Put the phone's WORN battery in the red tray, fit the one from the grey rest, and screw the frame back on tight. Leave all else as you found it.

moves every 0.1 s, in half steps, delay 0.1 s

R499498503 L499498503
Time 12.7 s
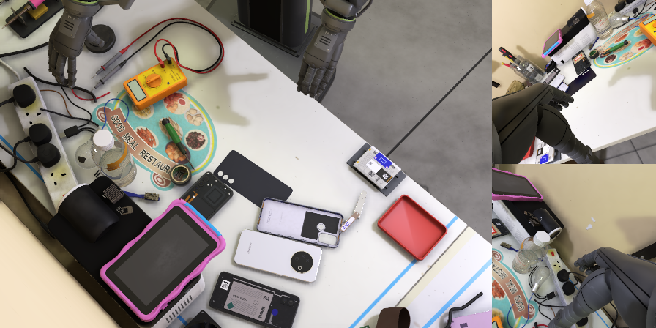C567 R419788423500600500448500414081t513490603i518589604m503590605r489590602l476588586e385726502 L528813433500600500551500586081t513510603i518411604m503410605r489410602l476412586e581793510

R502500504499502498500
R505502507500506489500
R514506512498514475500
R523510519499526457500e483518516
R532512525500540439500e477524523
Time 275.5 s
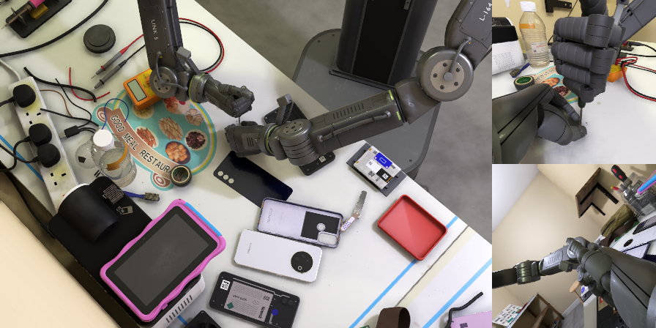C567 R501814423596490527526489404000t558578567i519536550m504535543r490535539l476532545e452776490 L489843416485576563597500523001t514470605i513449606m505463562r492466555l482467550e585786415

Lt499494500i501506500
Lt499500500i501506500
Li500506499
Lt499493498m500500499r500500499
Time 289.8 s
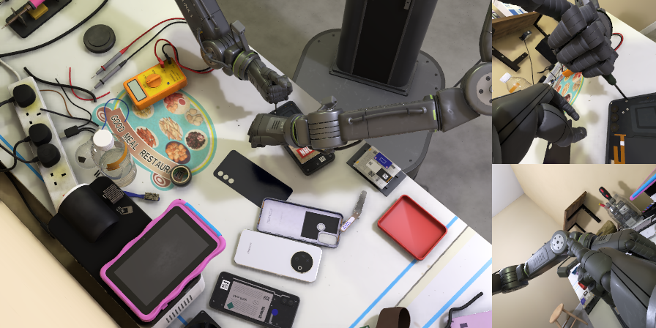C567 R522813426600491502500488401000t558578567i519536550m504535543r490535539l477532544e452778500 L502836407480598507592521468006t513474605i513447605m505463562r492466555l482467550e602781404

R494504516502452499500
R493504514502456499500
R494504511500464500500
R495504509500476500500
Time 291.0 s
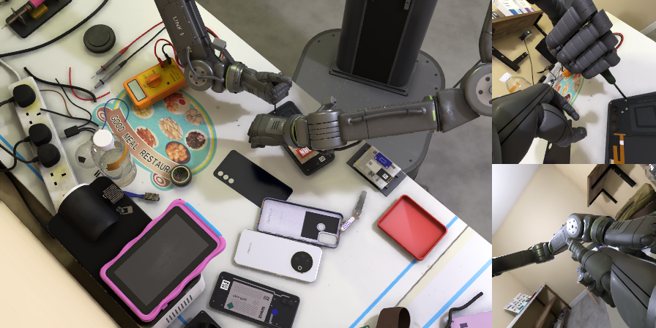C567 R520813431593490535534489407000t558578567i519536550m504535543r490535539l477532544e452777492 L502836406480598507592521468006t513474605i513447605m505463562r492466555l482467550e602781403

hold
hold
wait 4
R504500500
hold
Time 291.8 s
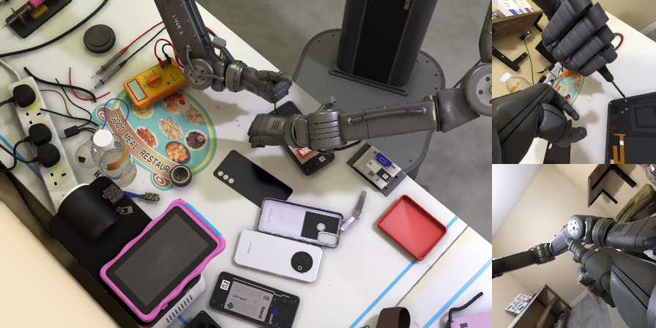C567 R520812431593490535534489407000t558578567i519536550m504535543r490535539l477532544e452776492 L502836406480598507592521468006t513474605i513447605m505463562r492466555l482467550e602781403

hold
hold
R507496486500542500500
R512494471497586499500
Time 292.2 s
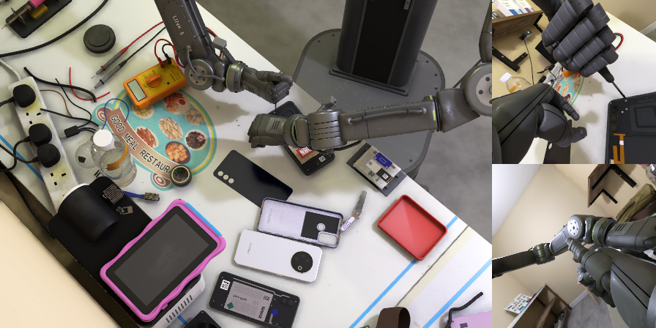C567 R521812430595490530529488405000t558578567i519536550m504535543r490535539l477532544e452777493 L502836406480598507592521468006t513474605i513447605m505463562r492466555l482467550e602781403

R511494463500618500500
R505498461502626499500e541562617
R497502462504628500500
R490504461504628500500
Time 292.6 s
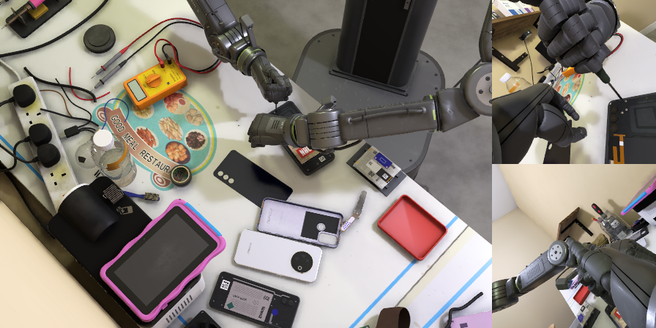C567 R522810420591488461460486409000t558578567i519536550m504535543r490535539l477532544e457786512 L502836407480598507592521468006t513474605i513447605m505463562r492466555l482467550e603781404

R477506466504630500500e675640607
R466506471504632500500e707634576
R458508478506634500500e724616532
R455508482506634498500
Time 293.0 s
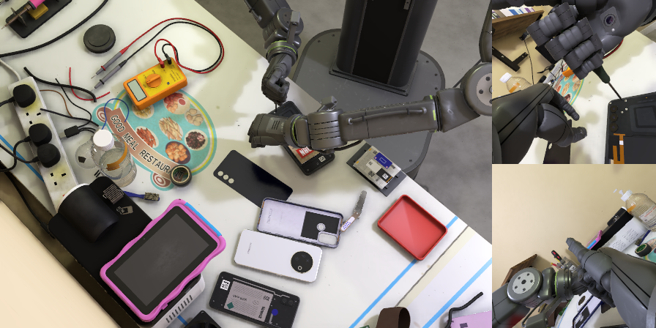C567 R515811412540489409409487462000t558578567i519536550m504535543r490535539l477532544e488808526 L502836407480598507592521468006t513474605i513447605m505463562r492466555l482467550e602781403

R457508490505632496500
R459508495503626497500
R474506500501590497500
hold
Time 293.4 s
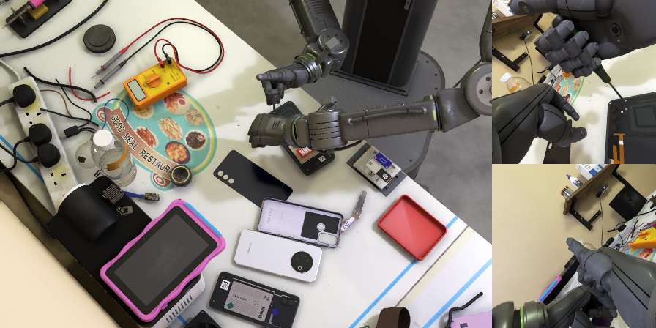C567 R505812411471490405405488530000t558578567i519536550m504535543r490535539l477532544e521818516 L502836406480598507592521468006t513474605i513447605m505463562r492466555l482467550e602781404

R497502503
R500502504
R499504503500502500500
R501506502
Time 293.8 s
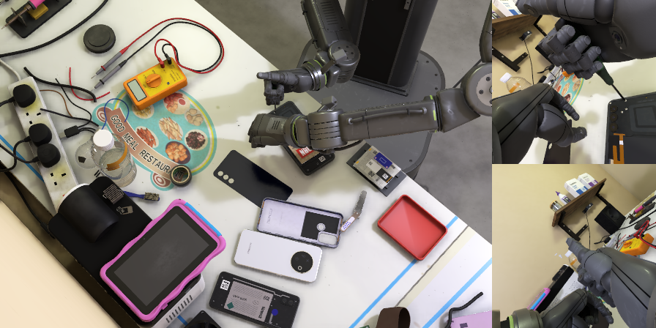C567 R505813411464490407408489537000t558578567i519536550m504535543r490535539l477532544e524818514 L502836407480598507592521468006t513474605i513447605m505463562r492466555l482467550e602781404

hold
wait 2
R500498500
R500494500
R501492502
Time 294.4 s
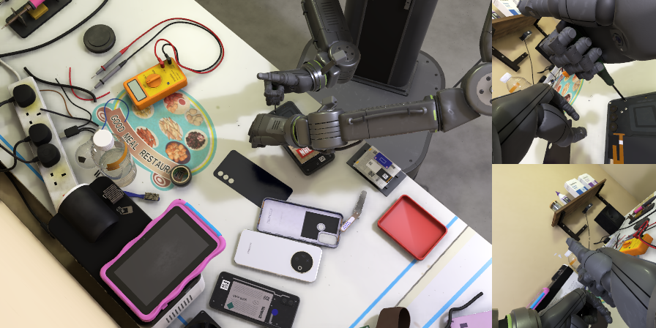C567 R505813411464491407408489537000t558578567i519536550m504535543r490535539l476532544e525818514 L502836406480598507592521468006t513474605i513447605m505463562r492466555l482467550e602781404

R501492502
R502494504500500500500
hold
R499500503
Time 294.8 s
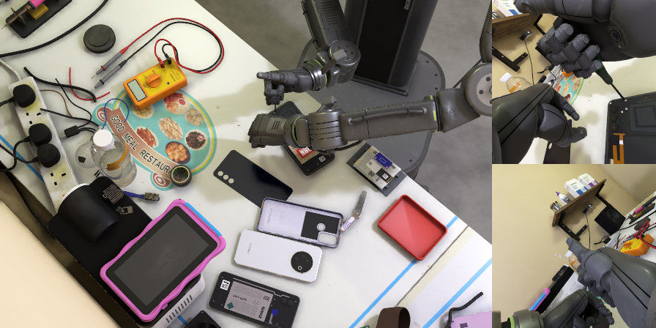C567 R505812411464491407408489537000t558578567i519536550m504535543r490535539l476532544e525818514 L502836406480598507592521468006t513474605i513447605m505463562r492466555l482467550e602781404

R499502503
R501504502
R501504502
R501504502
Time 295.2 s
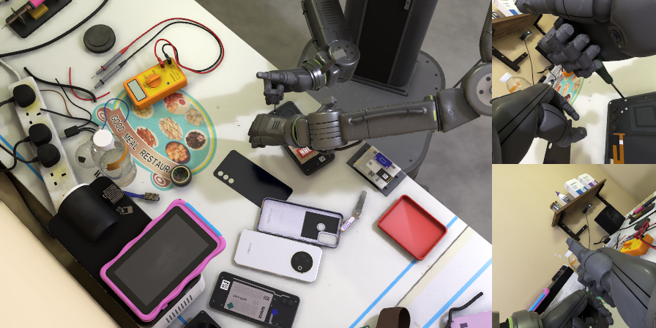C567 R505813411464491407408489537000t558578567i519536550m504535543r490535539l476532544e525818514 L502836406480598507592521468006t513474605i513447605m505463562r492466555l482467550e602781404

R501504502
R501504502
hold
hold
R501504502
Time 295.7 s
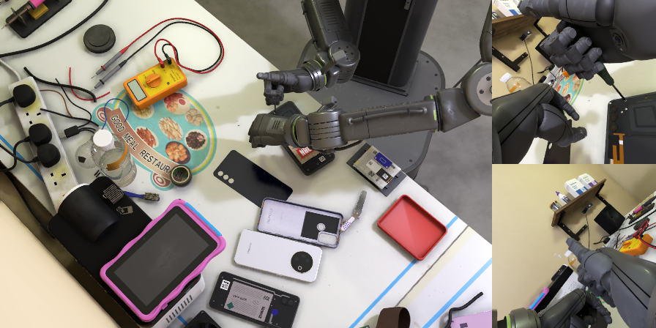C567 R505813411464491407408488537000t558578567i519536550m504535543r490535539l477532544e525818514 L502836406480598507592521468006t513474605i513447605m505463562r492466555l482467550e602781404

R502506504
R503506503498490501500
R508506503498480501500
R512506502498468501500
R514506503497462499500
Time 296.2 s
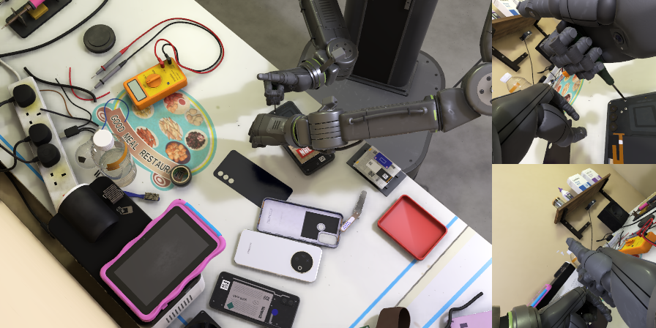C567 R506813411473491404405488528000t558578567i519536550m504535543r490535539l477532544e521818517 L502836406480598507592521468006t513474605i513447605m505463562r492466555l482467550e602781404

R516506502497456499500
R517504504497452499500e421486533
R518504506498452501500
R516504506497452499500
